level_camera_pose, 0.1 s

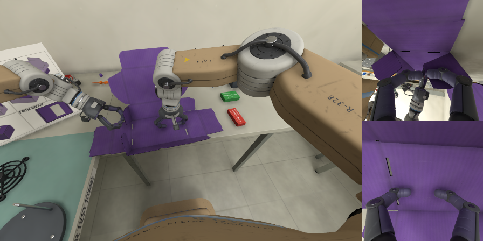R -42 471 356, -4 99 15, -97 -1 -23, 44, tips 0 -30 130, 0 30 130. L -226 419 329, 72 69 -6, -9 17 98, 6, tips 0 16 124, 0 -7 121. Base. Head -9 50. Camera 1273, 0 77 63, 100 0 0
R490618339496599515403499477044t500500500i500500500 L444605332572569494491517598006t500500500i500500500 B500500500 E500500

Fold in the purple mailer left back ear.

R490620339496599515403500477058t500497504i500511506 L449606334570571504493502600004t500500503i500496506 E501500
